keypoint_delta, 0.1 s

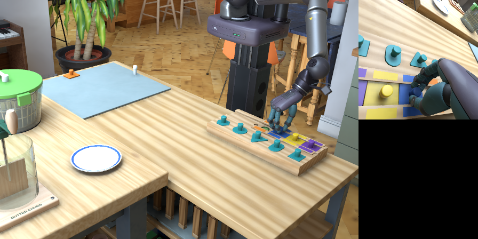R 382 692 1307, -1 100 -2, -95 -2 -32, 12, tips 16 32 124, 24 59 125, 6 61 125, -10 43 56, -22 42 51. Base. Camera 751, 2 46 89, 100 -4 0

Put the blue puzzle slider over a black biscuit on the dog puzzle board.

R500500500488500496512500504t500504500i500497499m500498499r500499500l500500500 B500500500
